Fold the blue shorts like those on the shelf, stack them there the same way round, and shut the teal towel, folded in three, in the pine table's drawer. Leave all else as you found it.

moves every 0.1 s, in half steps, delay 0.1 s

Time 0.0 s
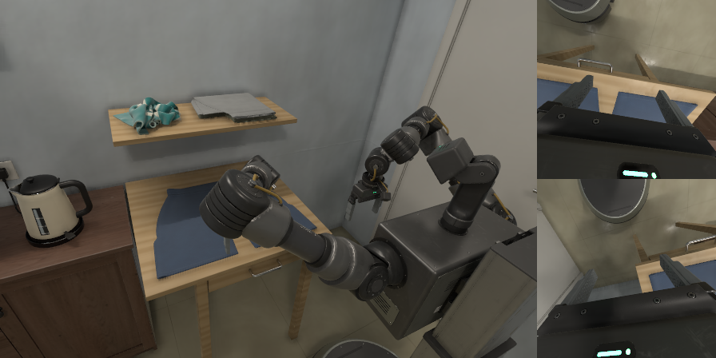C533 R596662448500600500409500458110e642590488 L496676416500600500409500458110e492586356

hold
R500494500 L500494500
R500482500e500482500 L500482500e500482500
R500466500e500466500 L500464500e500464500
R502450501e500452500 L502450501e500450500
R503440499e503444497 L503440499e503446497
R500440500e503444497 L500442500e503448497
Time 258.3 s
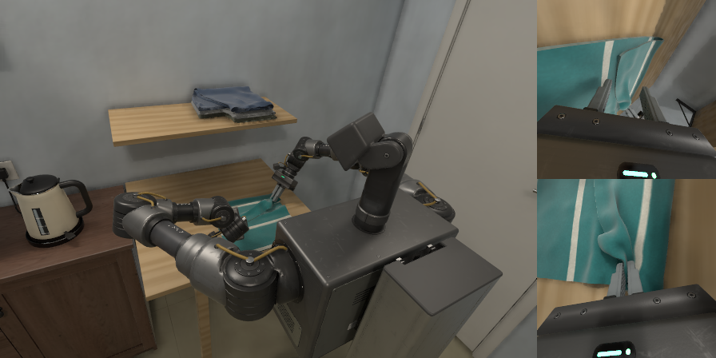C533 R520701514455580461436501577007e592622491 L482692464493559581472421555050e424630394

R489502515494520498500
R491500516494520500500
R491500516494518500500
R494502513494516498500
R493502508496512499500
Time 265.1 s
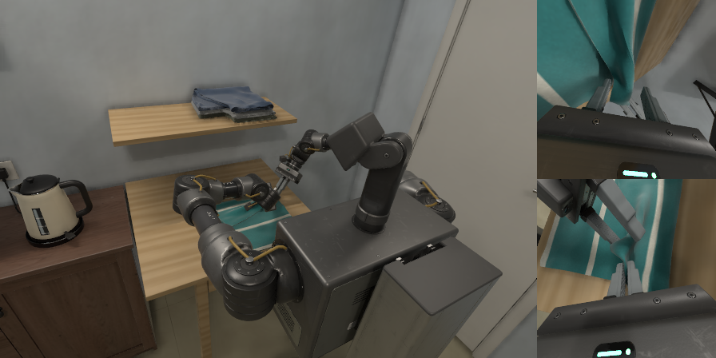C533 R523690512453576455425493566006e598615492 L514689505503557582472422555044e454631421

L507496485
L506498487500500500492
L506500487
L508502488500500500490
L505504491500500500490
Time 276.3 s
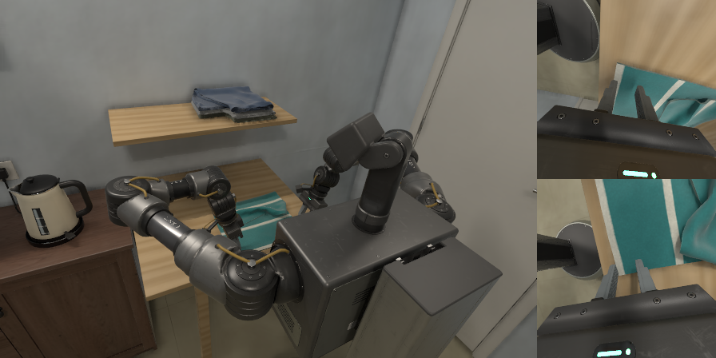C533 R548694469467593482452500588032e629614493 L487695436522597511453500588032e423618393

R500504500 L500504500
R501510498 L500508500
R501516498500498500500 L503514499e501502503
R500518500 L503516499
R500518500 L502516501
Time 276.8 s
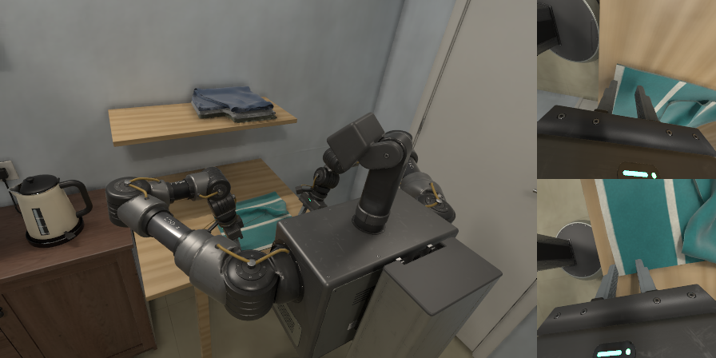C533 R548696468467593482452500588032e628615493 L487697436522597511453500588032e424618393

R501518498500498500500 L500516500500502500500
R501518498 L501516498
R501516498500496500500 L501518498
R500516500 L501518498
R500516500e497504501 L503516499
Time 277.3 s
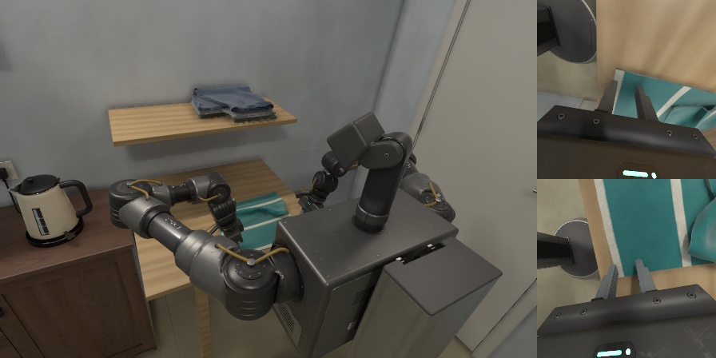C533 R548701468468593481450500587032e628618493 L487701436522597511454500589032e424621394

R500514500 L503512499499502502500
R501508498
L500502500
R501500498500498500500
R500500500
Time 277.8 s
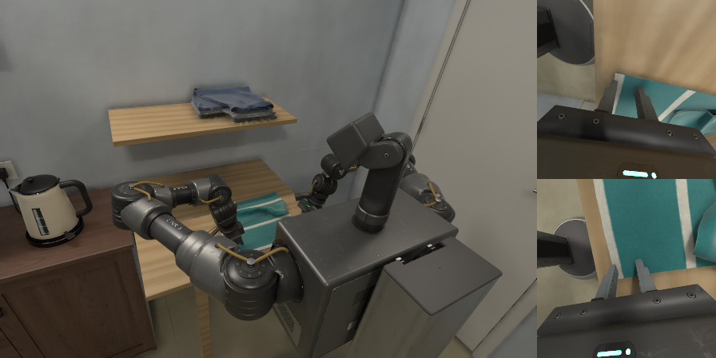C533 R548703468468593481450500587032e627619494 L487703436521597511455500589032e424622395

hold
hold
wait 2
R498502499 L500504500
R498504499
R498506499 L502506501
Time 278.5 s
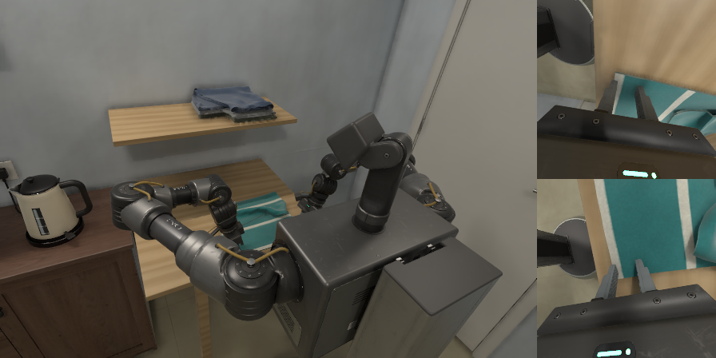C533 R548703468468593481449500586032e627619494 L487703436521597511455500589032e424623395

R499504497500500500496 L502506501500500500496
R499504497
hold
hold
R500504500500500500496 L500504500500500500495
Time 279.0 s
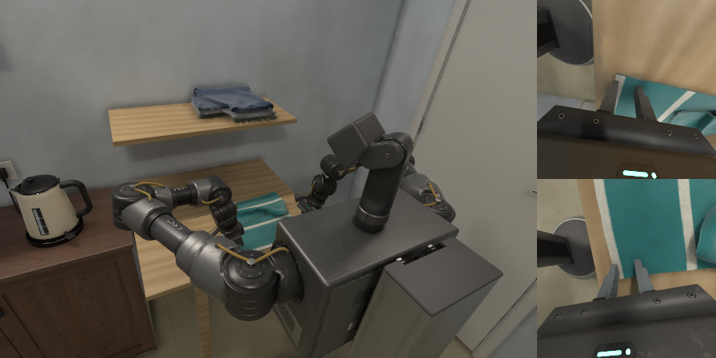C533 R548704468468593481449500586028e627619494 L488704436521597511455500589028e424623395

hold
hold
hold
R500504500500500500496 L500506500500500500496
hold
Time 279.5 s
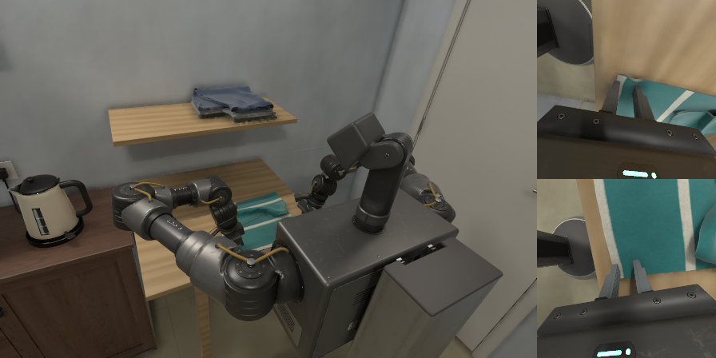C533 R548704468467593481449500586021e627619494 L488704436521597511455500589021e425623395

hold
R500506500 L500504500
R500506500498500499495 L500504500498500499495
R500504500
hold
R500504500501500498500
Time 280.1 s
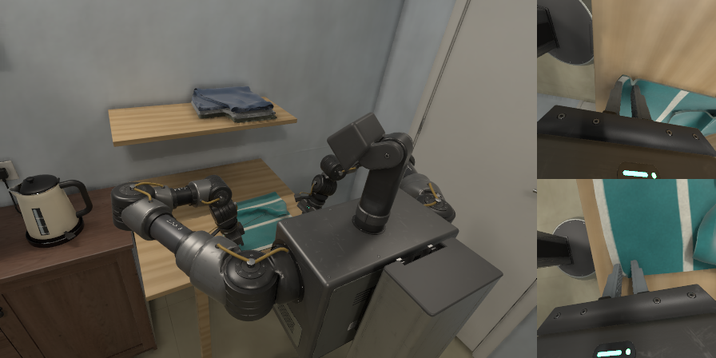C533 R547704468467593481449500586017e627620494 L488704436521597511455500589017e425623395

R500506500501500498495 L500506500500500500495
hold
R502504501 L501504498
hold
R500506500500500500496 L500504500500500500495
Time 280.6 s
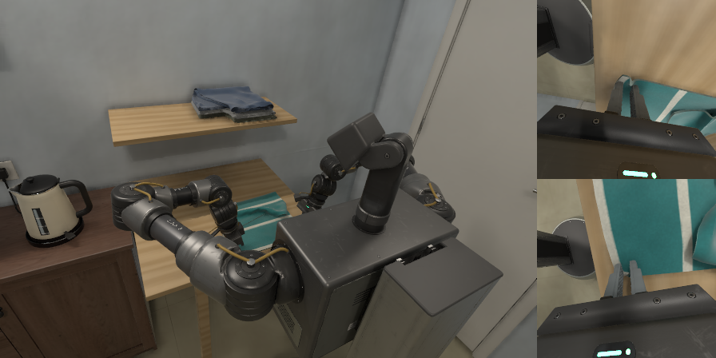C533 R547704468468593481449500586013e627619494 L488704436521597511455500589014e425623395

R501506498500500500504 L500506500
R500504500
R502504501500500500509
R502504501498500499505 L498504499498500499495
R500506500
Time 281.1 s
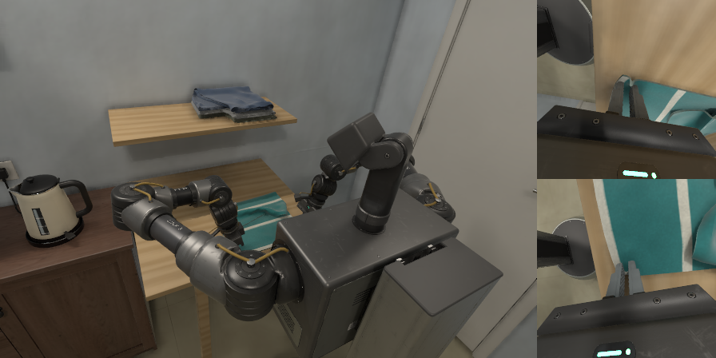C533 R547704468467593481449500586009e627619494 L488704436521597511455500589010e425623395

hold
L500506500
R502504501501500498490 L500506500500500500495
hold
R499506502
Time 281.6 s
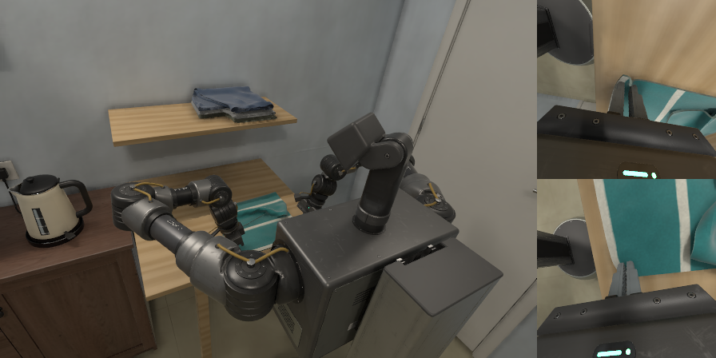C533 R547704468468593481449500586004e627619494 L488704436521597511455500589009e425623395

hold
hold
L498504499
hold
L500506500
hold
R502504501
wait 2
R499492504504502501500 L497492501502500501500
R499478504506502502500 L496478505506498502500
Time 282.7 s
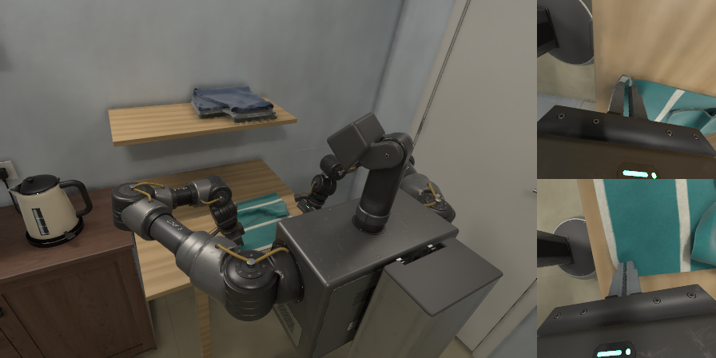C533 R547704468468593481449500586003e627619494 L488704436521597511455500589009e424623395

R498466506507502504500 L496466507508498502500
R499462504507502504500 L498464508507500504500
R499462504509502505500 L498462508507500504500
R498464506507502504500 L498462508507500504500
R498464506507502504500 L496464507508500502490
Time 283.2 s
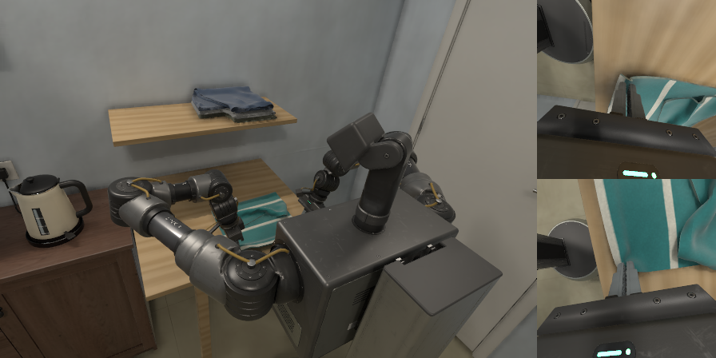C533 R547696469464593487451493587003e629614493 L487696437519597517454493589005e424617394

R498464506507502504500 L496464507508500502500
R499464504508502502500 L498464508507500504500
R499464504508502502500 L498464508507500504500
R499476502506502502500 L499478504
hold
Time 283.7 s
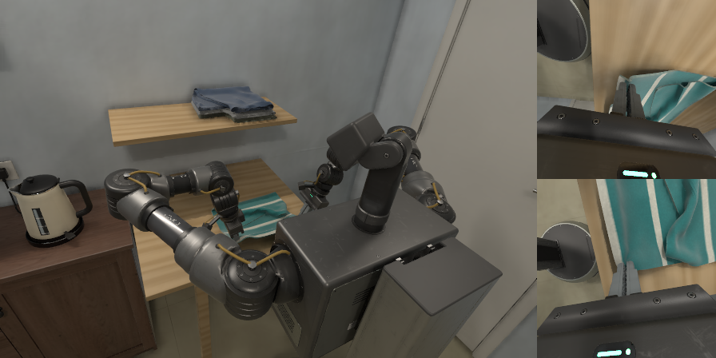C533 R547687470461592493452487587003e630609492 L486688439516596522454487588004e424611393

hold
hold
L500500500
hold
hold
R496492505502500501500 L497490503502500501500e503484499
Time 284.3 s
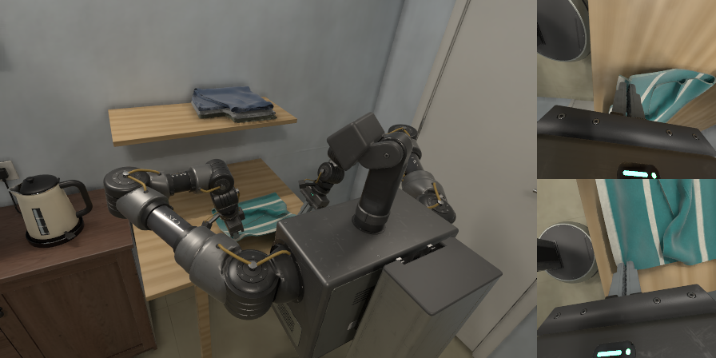C533 R547687470461592494453486587003e630608492 L486687439516596523454487588004e424611393

R493482510 L493480508504500501500e502468494
R488466517505500504500 L489466515505500504500e502452492
R487456521507500504500 L485456521507500504500e503452490
R486446525507502504500 L484446524507500504500e502454488
R483442526507502504500 L483440526507500504500
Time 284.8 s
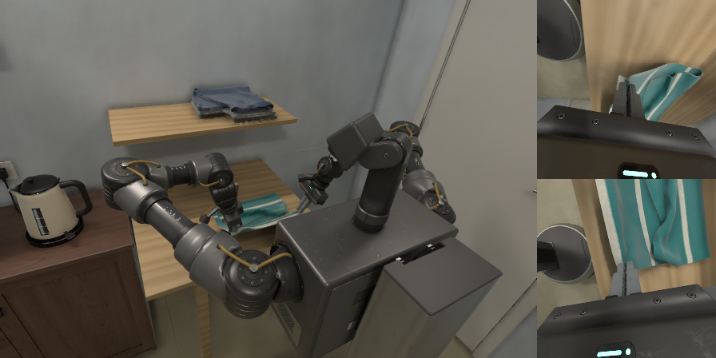C533 R544679474459591497453482587003e630603491 L483679443513595527455482587004e425602391

R482438526509502505500 L482436526509500505500
R484436524509500505500e495456488 L482434524509500505500
R485434522510500503500e500452487 L483436520509500505500e503454484
R488434519510500503500 L486434519509500505500e507438477
R488434517509502505500 L486434519511500505500e510440476
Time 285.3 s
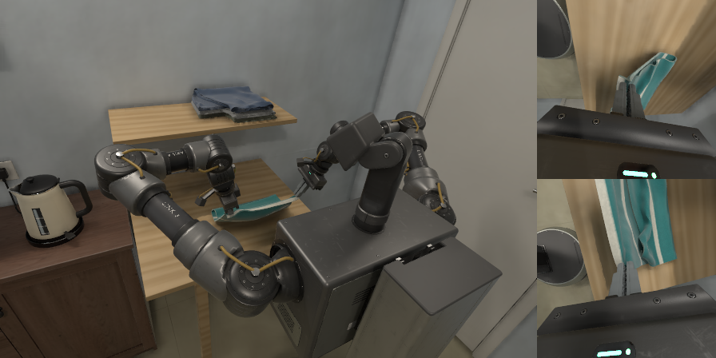C533 R540664480456590504455474585003e630593489 L479664448510594533456475586004e426591388

R491434516509502505500 L489432515509500505500e509448478
R491430516509502505500 L491430514509500505500e507458479
R492430512509500505500 L492430512509500505500e508462481
R493430508509500505500 L493430510509500505500e508460480
R494430506509500505500 L494430506509500505500e512450474
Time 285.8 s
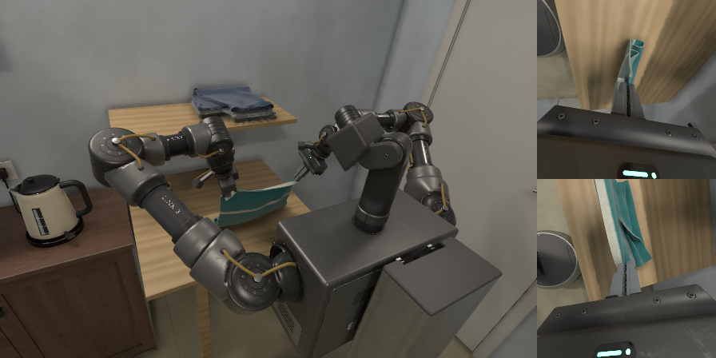C533 R538647483452587510457467584003e632585485 L477647451506591540457466584003e428580383

R497428503508502502500 L497428503507500504500e516442467
R499428502508502502500 L500426500508500502500e518446468
R500422500508500502500 L501420498508500502500e518452470
R501414498505500504500 L501414496e520452470
R501406496505500504500 L501408496505500504500e528440463
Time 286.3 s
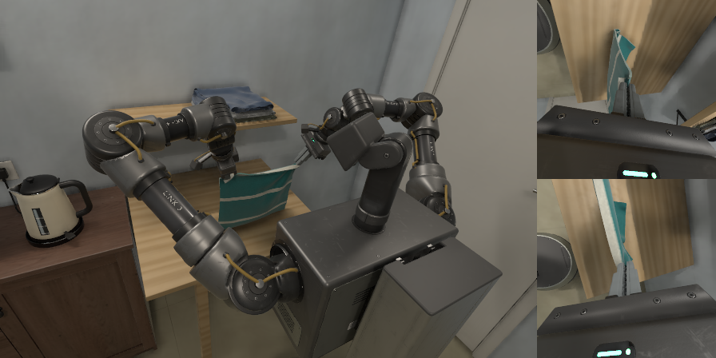C533 R537629483450585515458461582003e633575480 L476629452504589545458460582003e432568375

R504402495506500502500 L503402497505500504500e534436458
R504396493506500502500 L504396493505500504500
R505396491506500502500 L505396491505500504500e538442459
R503398490506500502500e504442453 L505398491506500502500e541442454
R503402490506500502500e506438445 L503402490506500502500e540448458
